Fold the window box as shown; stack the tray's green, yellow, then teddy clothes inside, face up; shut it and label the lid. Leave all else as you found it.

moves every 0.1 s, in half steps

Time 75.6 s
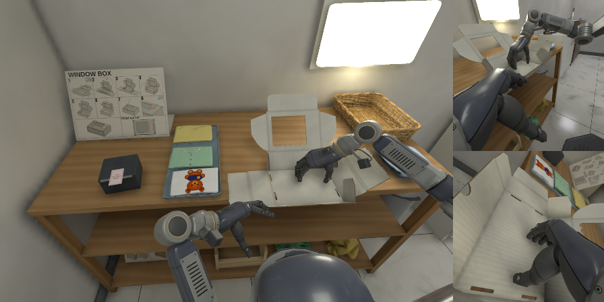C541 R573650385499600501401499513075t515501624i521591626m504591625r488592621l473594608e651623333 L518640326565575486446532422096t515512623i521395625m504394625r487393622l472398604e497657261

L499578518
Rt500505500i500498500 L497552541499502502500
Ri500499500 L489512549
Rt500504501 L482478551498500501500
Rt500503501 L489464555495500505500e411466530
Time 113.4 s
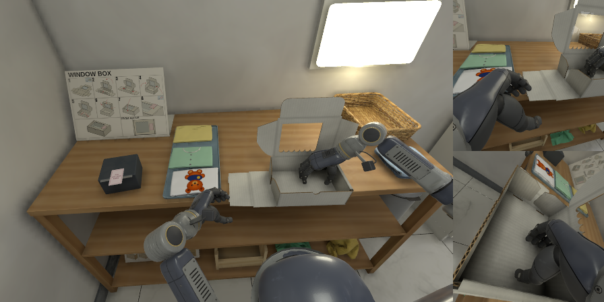C541 R575650382499600501401499514060t515509624i521584626m504585625r487585622l472587609e653624331 L496644349566570526516520404057t515489625i521417626m504416626r488415622l473413609e504659262

Ri500505500 L486602505e586514517
L497594510501498498500e557506511
L514556508501500498500e540502507
L531518506499500496500
L540500507499502496500
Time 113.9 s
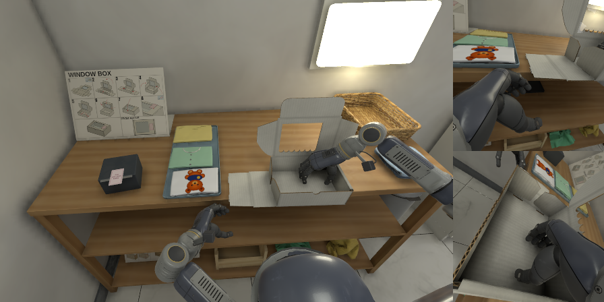C541 R575650382499600501401499514060t515509624i521584626m504585625r487585622l472587609e653624331 L497662350569566529520521404059t515490625i521416626m504416626r488415622l473413609e521661265

L540492507501502496500
L526470503
L512448503500502500500
Ri499506500m500500501 L504438507498514499500
Ri499506499 L505438512496528499500
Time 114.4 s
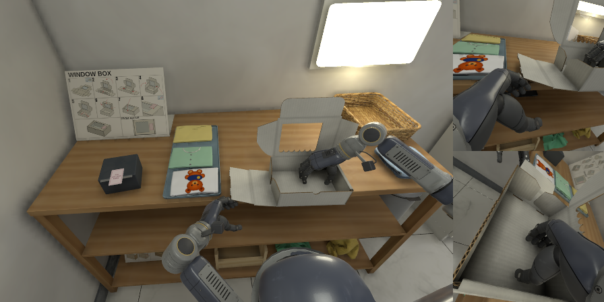C541 R575650382500600501401499514060t515509624i521584626m504585625r487585622l472587609e653624331 L503652351572565526515521403059t515490625i521416626m504416626r488415622l473413609e517661265

Rt500504501 L503438519496544499500
L504442524498554501500e337456534
Ri501497500 L506448531507558504500
Rt500506500i501496501m500500501 L512456539517558505500i501500499
Rt500511499i500494501m500499500 L518458542524558504500
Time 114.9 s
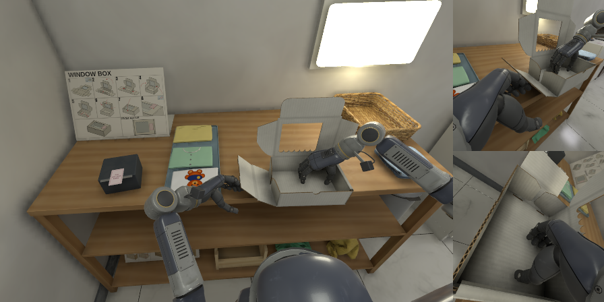C541 R575650382501600501401500514063t515507625i521588625m504583625r487585622l472587609e653624332 L505638357574567491467524409059t515490625i521417626m504416626r488415622l473413609e481649276

Rt501517498i500491500m500497500 L522460541526554505500
Rt501519498i500490500 L533464538533542507500i501498500
Rt501517499i500491500 L546472535542530507500
Rt501511500m500499500 L552478531545524504500
Rt500505500i500494500m500501500 L552482529543524501500i500497500
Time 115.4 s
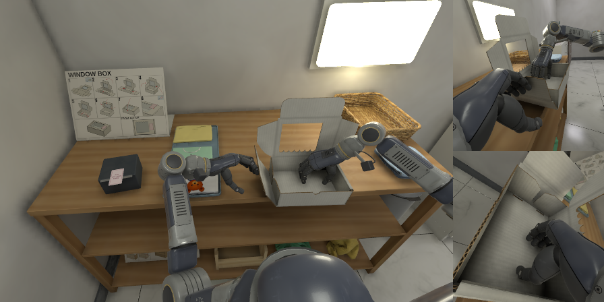C541 R575650382500600501401500514052t515516624i521585625m504581625r487585622l472587609e653624332 L514629366565575489435547440059t515490625i522417625m504416626r488415622l473413609e475640293

Rt500500501i500496501 L555492527544522498500e516498525
Rt500498501i500498501m500502501 L560500525545522494500e519504520
Rt500497501 L561506519539522494500
L562510517531522500500
Rt500496500i501500500m500502500 L560516514520526512500i499498501
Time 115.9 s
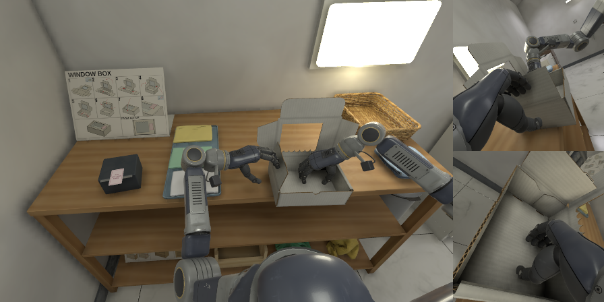C541 R574650382500600501401499514052t515515624i521583625m504582625r487585622l472587609e653624332 L530629373566575503428565476059t515490625i522415625m504416626r488415622l473413609e480640300

L555522513509526519500
Ri500501500 L537518508503518513500i499498501
Rt500496501 Lm500498500
Li500502500
Lm500496501
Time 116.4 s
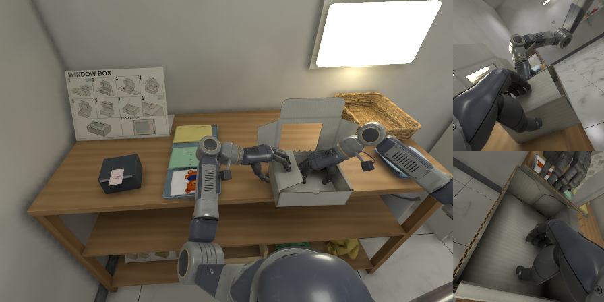C541 R574650382500600501401499514053t515515624i521583625m504583625r487585622l472587609e653624331 L537632374560580498420559489059t515490625i521414626m504417625r488415622l473413609e481636307

Rt500495501 L502502501499500502500
L506506502499500504500t500498500i500501500m500503501r500504500l500505500
L519524505497506518500t500490499i500510499m500511500r500512500l500513500
L531544508494510531500m500512500r500512500l500512500
L525546507492508537500t500490500i500511500m500507500r500505500l500505500
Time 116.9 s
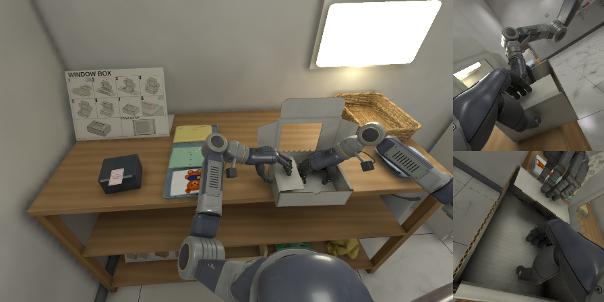C541 R574650382500600501401500514053t515515624i521583625m504583625r487585622l472587609e653624332 L540636375550587494413549491044t515483624i521423625m504424625r488425622l473424609e481634310

L514536502494506538500t500497500i500505500m500498500r500504500l500502500
L509528496494506538500t500502500i500499500m500501500r500504500l500503500e491468525
L507528496494506538500t500495499i500501499m500505499r500501500l500504500
L505526495494504538500m500504499r500501500
L504522495494504536500t500493499i500504500m500503500r500501500l500503500
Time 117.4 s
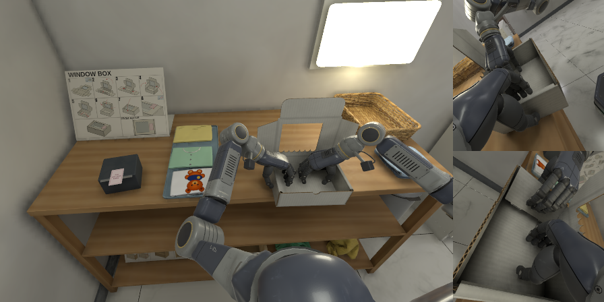C541 R574650382500600501401500514053t515515624i521583625m504583625r487585622l472587609e653624332 L541644374517598487401516494037t515480624i521428625m504427625r488427622l473429609e481626317

L502516494495504534500t501494499i500503500m500503500r500502500
L501512496497502528500t501494499i500504500m500504500r500503499l500502500
L501508498498502516500t501493499i500504499m500505499l500502500
Lt501493499i500505499r500501500l500502500
Lt501492499i500505499m500504500l500502500
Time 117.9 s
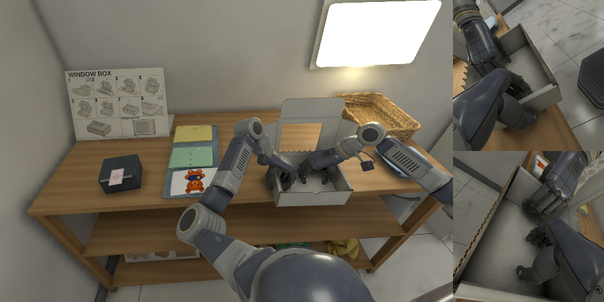C541 R574650382500600501401500514053t515515624i521583625m504583625r487585622l472587609e653624332 L540647374496599484400496496028t515475623i521433624m504431624r488430621l473432609e482621321

Lt501491499l500502500
Li500504500m500504500r500501500
Lt501494499i500502500m500503500l500502500
Lt501494499i500503500
Lt502486496i500507498m500505498r500502500
L502502499t502484496
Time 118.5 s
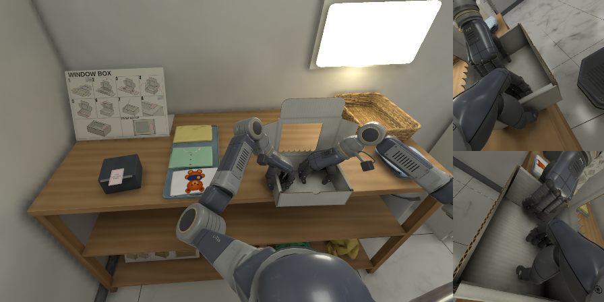C541 R574650382500600501401500514053t515515624i521583625m504583625r487585622l472587609e653624332 L540647374496599484400496496024t515473623i521435624m504434625r488431621l473435609e482621321

L501500498498500491500t502482495i500508498m500507498r500502500l500502500
L497498497498500483500t502481495i500508498r500502500
L495498495500502477500t503480494i500509497m501507498r500502500
L495496495499502473500t503480494i500510497m501508497r500502500l499502500
L493496494498502470500t504480494i499511497m501509497r500503499
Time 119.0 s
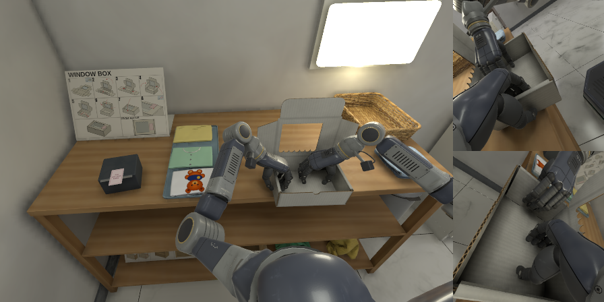C541 R574650382500600501401500514053t515515624i521583625m504583625r487585622l472587609e653624332 L539646373514598484401513497020t514470623i521436625m504435625r488434621l472437609e481625318

L491496494498504470500t504479493i499512496l500501500
L491496494500504471500t505478493i499514496m500510497r500503499l501503499e496518482
L491496494500502471500t505478492i500516495e496516482
L491496495499500475500t505477492i500517494m500511496
L493496496499500479500t505477492i500517494m501510496r500502500
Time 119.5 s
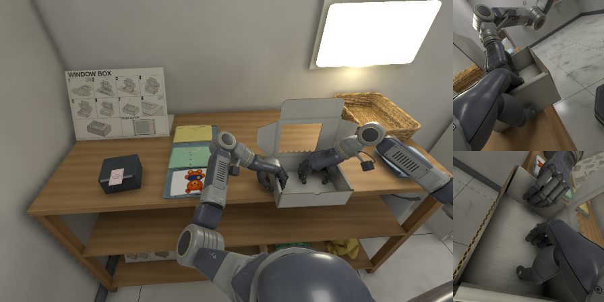C541 R574650382500600501401500514053t515515624i521583625m504583625r487585622l472587609e653624332 L537646372536592482407536499011t514465622i521439625m504439625r488437620l472438609e481630313

L496496499500500485500t504477492i500517494m501509496
hold
Lm500508497r500502500
hold
Lt505478491m500505498l501502500
hold
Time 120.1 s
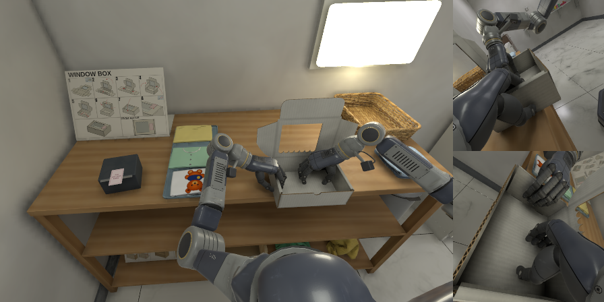C541 R574650382500600501401500514053t515515624i521583625m504583625r487585622l472587609e653624332 L537646372538591482408539500007t515464623i522442624m504443624r488440621l473439609e481631313

Lt504483494i499510496m500504498r500501500l500501500
Lt501494498i499503499m500501499
Lt500501500i500499500m500499500r500499500l499499500
Lt500502500i500498500m500498500r500497500l500497500
Lt500502500i501497500m500497500r500496500l500497500
L500498500r500498500
L500498500498500499500l500499500
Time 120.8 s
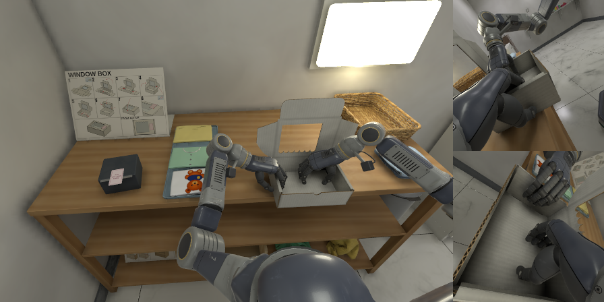C541 R574650382500600501401500514053t515515624i521583625m504583625r487585622l472587609e653624332 L537646371539590482408540499013t514467623i522439624m504440624r488437621l473436609e481631313

L504498495485504508500m500499500l500498500
L507498489472506519500t501502501i499499501m500497501r500499501
L508498488468506525500t501503501i499498501m500497501r500498501l500498500
L506496487467506524500m500497500
L506498485467508522500t500502501i500499500m500498500
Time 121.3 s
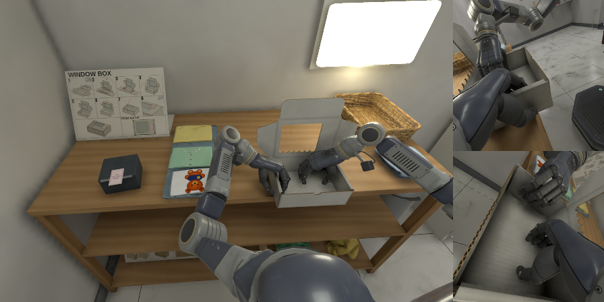C541 R574650382500600501401500514053t515515624i521583625m504583625r487585622l472587609e653624332 L538645368524589460403525496018t515470624i521437625m504436625r488435621l473433609e483625319

L506498487469508521500i500499500
L504498493480504513500
hold
L501502498499500502500
L500502500
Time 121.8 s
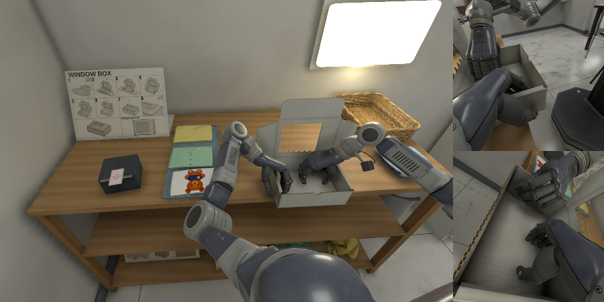C541 R574650382500600501401500514053t515515624i521583625m504583625r487585622l472587609e653624332 L538644365514584447401514497021t515471624i521436625m504435625r488435622l473433609e485622324

Lt500495500i500504500m500503501r500504500l500503501
L502502501i500505500m500504500r500505500l500504500
Lt500495500i500505500m500505500r500505500l500504500
Lt500495500i500506500m500505500r500505500l500505500
Lt500495500i500506500m500505500r500505500l500504500
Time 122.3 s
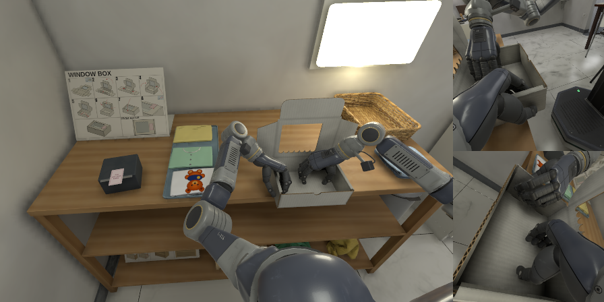C541 R574650382500600501401500514053t515515624i521583625m504583625r487585622l472587609e653624332 L538644365513584447401514497010t515466625i521441626m504441625r488441622l473438609e485622324

Lt500500499i500502500m500505500r500505500l500505500
Lt500501499i500500499m500505500r500505500l500505500
Lt501492498i499505498m500501499l500507500
Lt501484495i499509497m500501498r500502499
Lt502477492i499512496m500503497r500503499
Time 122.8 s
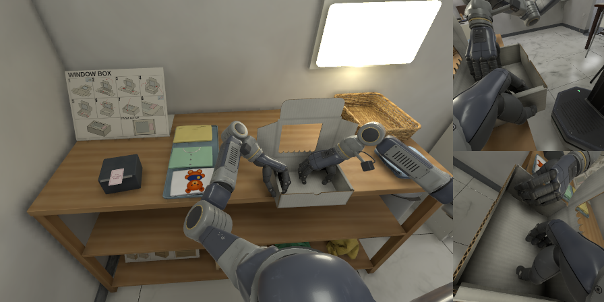C541 R574650382500600501401500514053t515515624i521583625m504584625r487585622l472587609e653624332 L538644365513584447401514497007t515465625i521444625m504444625r487445622l472446609e485622324

Lt502477492i499512496m500504498
Lr501503499
Lr501504498
L502512501t502479492l501502499
L502524501
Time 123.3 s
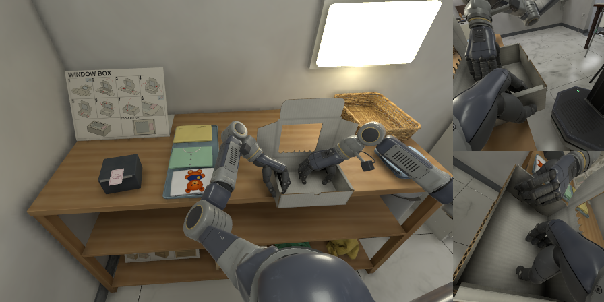C541 R574650382500600501401500514053t515515624i521583625m504584625r487585622l472587609e653624332 L538645365513584447401514497004t515464624i520444626m504445624r488446622l472447609e485622324

L502532501
L502542501
L502550501
L502558499
L501554498e500516492
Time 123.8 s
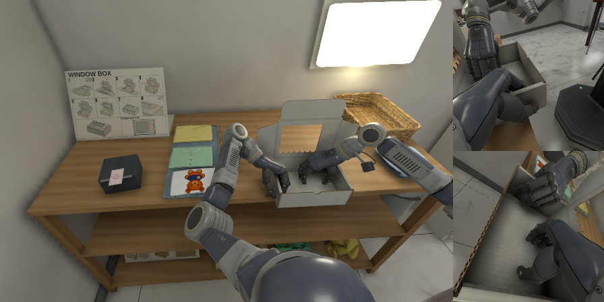C541 R575650382500600501401500514053t514515624i520583625m504584625r487585622l472587609e653624331 L538647366513586451401515500004t521463624i520444626m504445624r488447621l473447609e486622323

hold
hold
hold
L501548496t497485495i500509497r500501500l501500500
Lt499495499i500503499m500501500l501500500
Lt500501500i500499500m500499500r500499500l500499500
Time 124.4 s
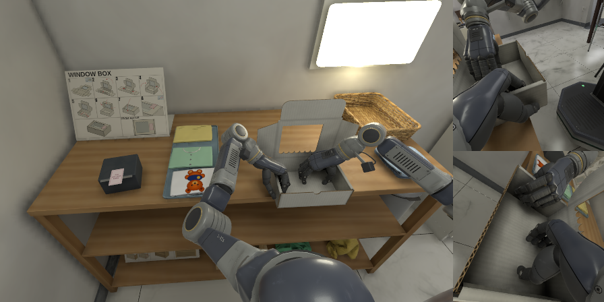C541 R575650382500600501401500514053t513516624i520583625m504584625r487585622l472587609e653624332 L538647366513588453401515500004t522464624i521444626m504445624r488447622l473447609e485622323

Lt499502500i499498500m500498500r500498500l500498500
Lt499502499i500496500m500496500r500496500l500496500
Lt499502499i500495500m500495500r500495500l501495500
Lt495511500i500487500m500488501r499483501l501483500
Lt493522500i500484500m500485501r500481500l500478501
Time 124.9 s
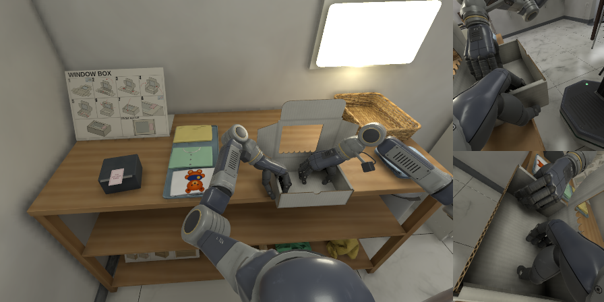C541 R575650382500600501401500514053t514516624i520584625m504584625r487585622l472587609e653624332 L538648367514589457401515499018t521470624i521437626m504438625r487439622l471440609e484623322

Lt494523500i500479500m500482501r500480500l500480501
Lt497514500m500485500l501483500
Lt499505500m500489500r500490500l502490499
hold
hold
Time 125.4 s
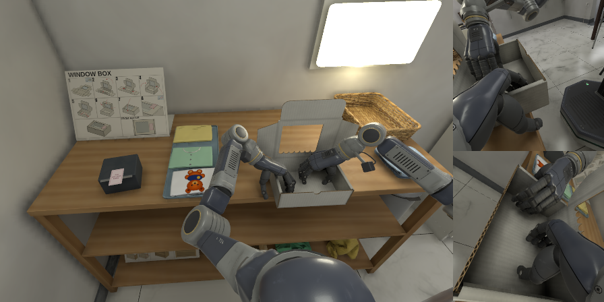C541 R575650382500600501401500514053t514516624i520584625m504584625r487585622l472587609e653624332 L538648367514589457401515499060t515491624i521416626m504416625r487416622l471414609e484623322

hold
L496538493
L497524495
L497508495
L499492498
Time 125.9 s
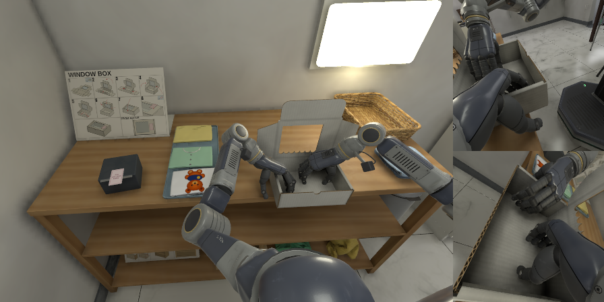C541 R574650382500600501401500514053t514515624i521583625m504584625r487585622l472587609e653624332 L538647366513587453401514498060t515491624i521416626m504416625r487415622l471414609e484623322

L498480499484500500500l501499500
L502466501513498506500
L506454502542494512500
L502446501549492509500e461494475
L493440502539494500500e464488480
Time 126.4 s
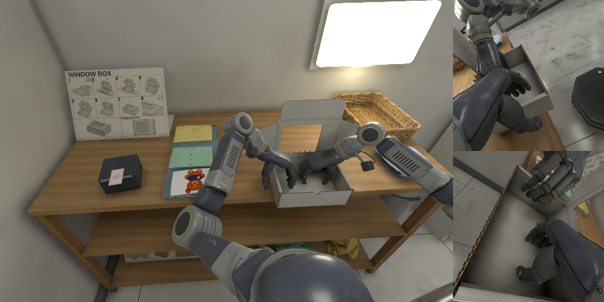C541 R574650382500600501401500514053t515515624i521583625m504584625r487585622l472587609e653624332 L538636367509597477400508497060t515491624i521416626m504416625r487415622l472413609e479621320

L471434507517490490500
L448434515493480479500
L424454529477464479500
L408476539469452483500
L401486544466446487500
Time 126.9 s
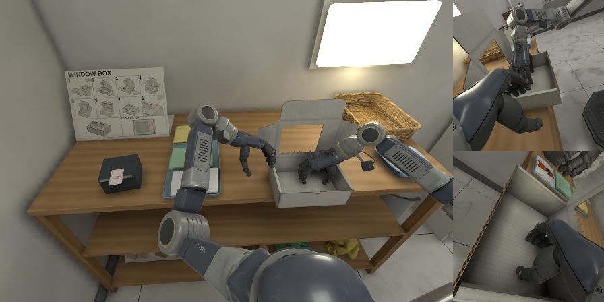C541 R574650382500600501401500514053t515515624i521583625m504584625r487585622l472587609e653624332 L520623374531591472409520465060t515491624i521416626m504416625r487415622l472413609e472618316

L404486547464444488500e473478486
L430490566464448482500e490472506
L460498585464454472500e511470528
L484502597466458466500
L503504590469462469500
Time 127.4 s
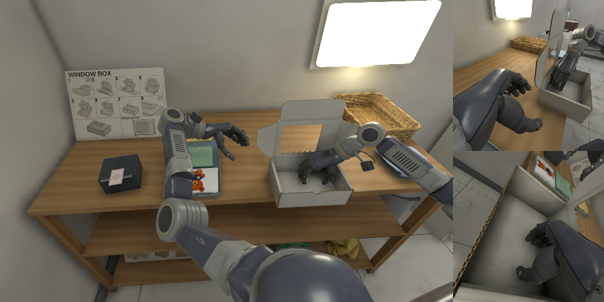C541 R574650382500600501401500514053t515515624i521583625m504583625r487585622l472587609e653624332 L507620394565568465439519423060t515491624i521416626m504416625r487415622l472413609e472611320

L546502544482476483500
L579500490495490495500
L562500455
L527500445
L508504446e483536456
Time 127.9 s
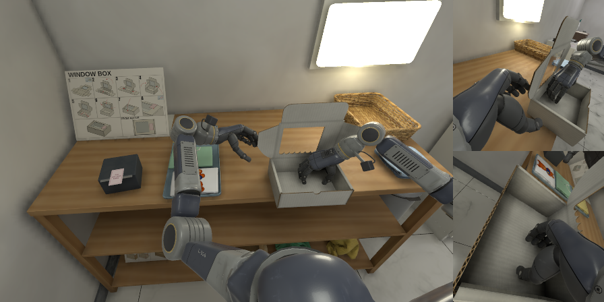C541 R574650382500600501401500514053t515515624i521583625m504583625r487585622l472587609e653624332 L519620389571563468447518417061t515491624i520416626m504416625r487415622l472413609e474621315

L508506448i501500500
L514510450
L521510454
L531506463
L540500474i501505500
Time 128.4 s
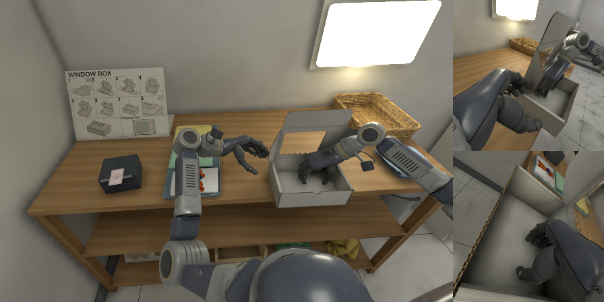C541 R574650382500600501401500514053t515515624i521583625m504583625r487585622l472587609e653624332 L524621377571563468447518417062t515491624i520413625m504416625r487415622l472413609e472630305

L548492490
L553488504
L553488512i502502500
L551492520e508488523
L547496527i501499500
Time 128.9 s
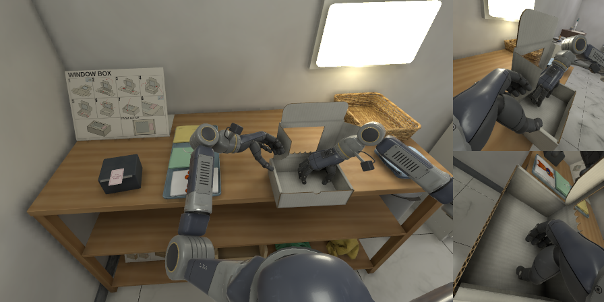C541 R574650382500600501401500514053t515514624i521582625m504583625r487585622l472587609e653624332 L536619379571563468446518418058t515491624i522418625m503418625r487415622l472413609e475630308

L544498529i499498500
L530500519i499498500m501497500
L509502505i499498500m501497500
L482502476502498507500m501497500
L458502447505496514500
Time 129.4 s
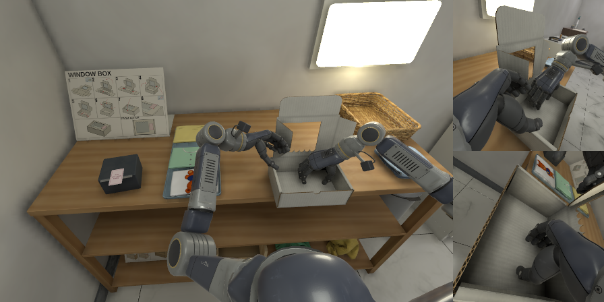C541 R574650382500600501401500514053t515515624i521583625m504584625r487585622l472587609e653624332 L538619378569565469447518417060t515491624i521416625m505416625r487415622l472413609e476630309

L445502435505494518500
L444502433507496519500m499498500
L446502433507496519500m499500500e472510443
L451502437506496516500m500501500e475508446
L471500461
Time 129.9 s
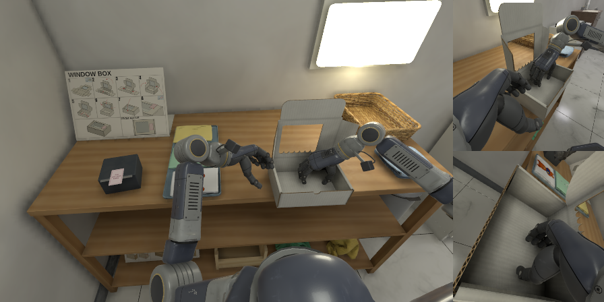C541 R574650382500600501401500514053t515515624i521583625m504584625r487585622l472587609e653624332 L523619361560577477448515416061t515491624i521416625m504415625r487415622l472413609e469634294

L491500487499500504500m500501500
L499502502499500502500
hold
R506526500
R506506500
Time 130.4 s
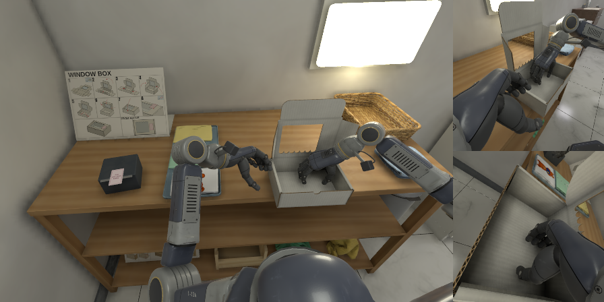C541 R574650382500600500401500514054t515515624i521583625m504584625r487585622l472587609e653624332 L522620360559577477448514416061t515491624i521416625m504415625r487415622l472413609e468634293

R505480497498498499500
R504444493500498500500 L502498499
R502412486t500498500e506456522
R501404482
R507412483499502502500 L507500496501500502500
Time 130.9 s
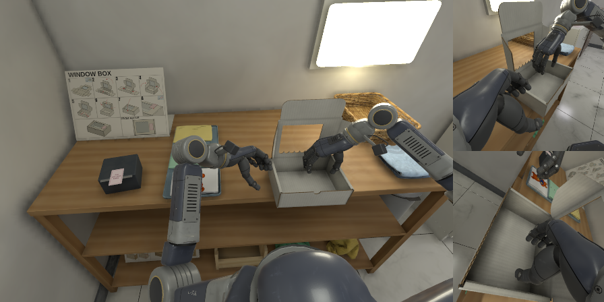C541 R575632380500600500401500513060t515509625i521584625m504584625r487585622l472587609e654616336 L523619361559578477448514416061t515491624i521416625m504415625r487415622l472413609e468634293

R541440486490510506500 L542500499507496521500
R581468491483520510500 L581502499514492541500
R602482492480524511500e557514459 L599504502516490548500
R604482491480524513500e555512457 L599508510515492543500
R598484498479526517500e545516458 L589516522513494537500
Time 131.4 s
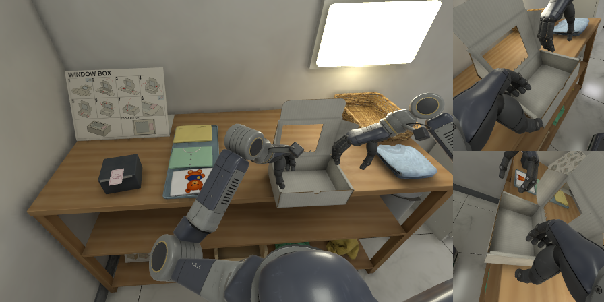C541 R597623377488598486406493532060t515509625i521584625m504584625r487585622l472587609e665617329 L543622363529595490450506413061t515491624i521416625m504415625r487415622l472413609e468626305

R594486505476528520500e533518461 L582524535511496530500
R591490515470528525500e525514468 L578528542509496527500
R589494524467530530500e518512474 L575532545508496525500
R580496534468530533500e511506484 L568538541507498521500
R565496543469528531500 L555546534506498516500
